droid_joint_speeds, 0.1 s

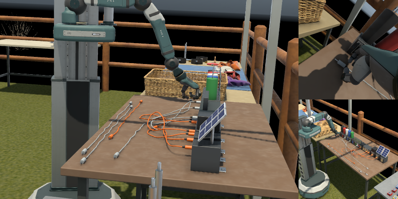R joints -86 79 79 -16 13, 81 629 12, -13 3 -99, 25 97 0, 11, tips 17 29 106, 17 65 108, 6 43 74. Torso joints 839. Base. Camera 2352 84 498, -97 13 -21, 13 99 4

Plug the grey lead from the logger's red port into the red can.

[-0.04, 0.11, -0.13, 0.01, 0.03, 0.89, 0.000, 0.000, 0.000, 0.000, 0.000, 0.000, 0.000, 0.000, 0.000, 0.000, 0.000, 0.000, 0.00]
